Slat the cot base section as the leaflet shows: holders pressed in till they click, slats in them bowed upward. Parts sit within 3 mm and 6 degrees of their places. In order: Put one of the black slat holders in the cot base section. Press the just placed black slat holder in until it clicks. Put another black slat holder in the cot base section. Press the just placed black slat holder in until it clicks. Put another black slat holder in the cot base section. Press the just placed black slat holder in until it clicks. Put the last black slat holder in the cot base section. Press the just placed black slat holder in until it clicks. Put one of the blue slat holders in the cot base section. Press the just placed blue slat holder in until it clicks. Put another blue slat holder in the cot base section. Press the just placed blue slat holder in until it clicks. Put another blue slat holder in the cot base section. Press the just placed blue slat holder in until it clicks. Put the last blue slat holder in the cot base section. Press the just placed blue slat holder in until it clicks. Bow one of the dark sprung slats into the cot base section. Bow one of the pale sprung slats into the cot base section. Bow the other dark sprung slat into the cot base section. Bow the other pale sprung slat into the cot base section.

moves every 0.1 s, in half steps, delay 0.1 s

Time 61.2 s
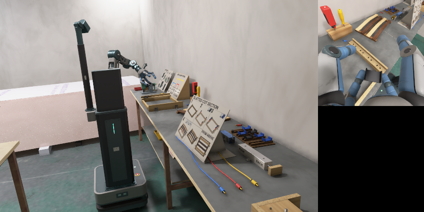C515 R471587810560561448420545461093t500438657i593500658m500550658r467500659e392518807

R517538449499532498500e517536543
R518544442499536498500e531546535
R521558432500538500500e546564530
R525576420500544500500e564580520
R525590415499542498500e573596511
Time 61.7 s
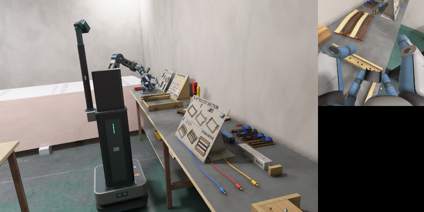C515 R476597795541561432412545487093t500438657i593500658m500550658r467500659e398529817

R525594422499538498500e568600499
R516584442500526500500e549588494
R509570467500514500500e526572494
R503550486e510552498
R500534496499502498500e502532499
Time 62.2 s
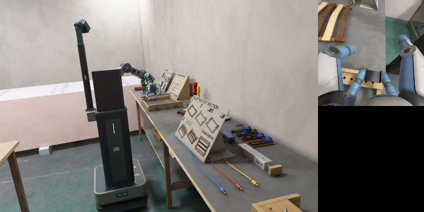C515 R480619778520561423412545513093t500438657i593500658m500550658r467500659e414552817

R500518500e498518501
hold
R500500500
hold
hold
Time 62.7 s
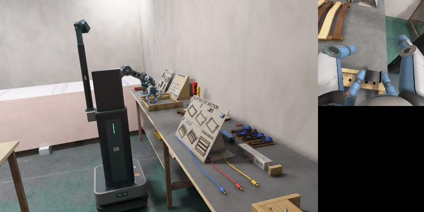C515 R480624777519561423412546514093t500438657i593500658m500550658r467500659e414557817

R496510519495494498500
R493520533492490497500
R494524528492492497500
R498522507
R499518498
